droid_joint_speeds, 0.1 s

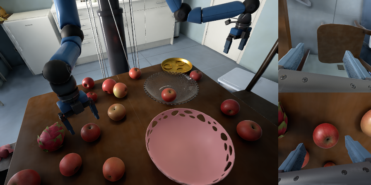R joints 6 23 73 5 -88 -30, 608 -253 91, 16 7 -99, -41 91 0, 94. L joints 53 27 76 0 -103 -53, 393 624 137, 0 0 -100, 0 100 0, 94. Torso joints 719. Base. Camera 1023 -126 544, -74 18 -65, 29 95 -6

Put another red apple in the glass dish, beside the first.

[0.00, 0.00, 0.01, 0.00, 0.00, 0.00, 0.00, 0.00, 0.00, -0.01, 0.00, 0.00, 0.00, 0.00, 0.000, 0.000, 0.000, 0.00]
